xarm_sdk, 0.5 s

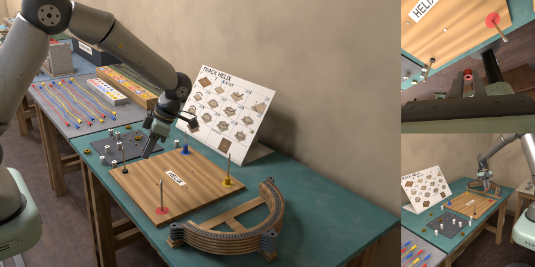R 450 -67 173, -36 21 -91, -49 -87 -1, 17. Base. Camera 37 -887 691, 53 72 -45, 81 -59 3
arm.set_servo_cartesian([450.4, -66.7, 173.0, -179.6, 24.8, -29.1])
arm.set_gripper_position(128)
base.move(0.0, 0.0, 0.0)

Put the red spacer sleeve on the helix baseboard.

arm.set_servo_cartesian([451.3, -153.9, 168.4, -179.9, 24.6, -20.0])
arm.set_gripper_position(0)
base.move(0.0, -0.1, 0.0)
